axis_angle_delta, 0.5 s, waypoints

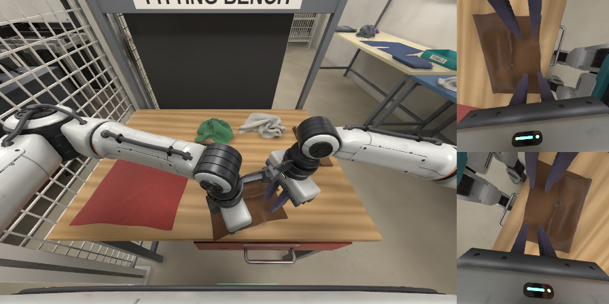R 337 -128 921, -5 13 -99, 93 36 0, 26. L 296 -20 921, 5 -13 -99, -94 -35 0, 25. Base. Head 0 49. Camera 148 0 1367, 66 0 -75, 0 -100 0

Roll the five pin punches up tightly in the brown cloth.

right position: -1.8 0.2 -4.5; rotation: 0.03 0.00 -1.00 1.1; gripper: 2.3
left position: -1.4 1.6 -4.5; rotation: 0.00 0.02 -1.00 1.1; gripper: 2.2
base: 0.0 0.0 0.0
head: 0.0 -0.1
